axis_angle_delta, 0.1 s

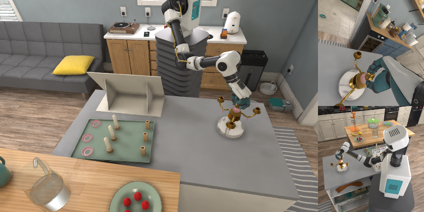R 597 -386 183, 0 1 -100, 100 -4 0, 19, tips 13 31 124, 24 65 125, 6 65 126, -10 40 62, -21 39 57. Base. Camera 753 -1139 798, -50 54 -68, 75 66 -3

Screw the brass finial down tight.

position: 0.0 0.0 0.0; rotation: -0.02 0.00 -1.00 26.0; gripper: 0.5; thumb: 0.3 0.9 -0.2; index: -0.1 -0.4 -0.1; middle: 0.0 -0.7 -0.2; ring: 0.0 0.0 -0.3; little: 0.0 0.0 -0.2
base: 0.0 0.0 0.0
